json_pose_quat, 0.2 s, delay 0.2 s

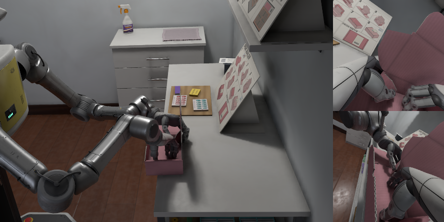R 670 -35 818, 1 1 -100, 50 87 1, 75, tips 11 5 134, 25 96 135, 6 95 135, -11 97 132. L 726 77 843, 28 -87 -41, -95 -31 0, 29, tips 15 -27 135, 25 -72 136, 6 -74 135, -12 -76 132. Base. Camera 785 -1175 1659, -7 87 -48, 100 5 -5
{"right": {"position": [0.670, -0.035, 0.818], "rotation": [0.004, 0.257, 0.966, 0.004], "gripper": 0.075, "thumb": [0.011, 0.005, 0.134], "index": [0.025, 0.096, 0.135], "middle": [0.006, 0.095, 0.135], "ring": [-0.011, 0.097, 0.132]}, "left": {"position": [0.726, 0.077, 0.843], "rotation": [0.320, 0.678, -0.495, 0.439], "gripper": 0.029, "thumb": [0.015, -0.027, 0.135], "index": [0.025, -0.072, 0.136], "middle": [0.006, -0.074, 0.135], "ring": [-0.012, -0.076, 0.132]}, "base": [0.000, 0.000, 0.000]}

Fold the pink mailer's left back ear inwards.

{"right": {"position": [0.669, -0.036, 0.807], "rotation": [-0.002, 0.259, 0.966, 0.002], "gripper": 0.071, "thumb": [0.012, 0.011, 0.134], "middle": [0.005, 0.100, 0.137]}, "left": {"position": [0.731, 0.074, 0.842], "rotation": [0.321, 0.679, -0.495, 0.438], "gripper": 0.000, "thumb": [0.019, -0.069, 0.117], "index": [0.022, -0.047, 0.125], "middle": [0.006, -0.062, 0.130], "ring": [-0.012, -0.065, 0.128]}}
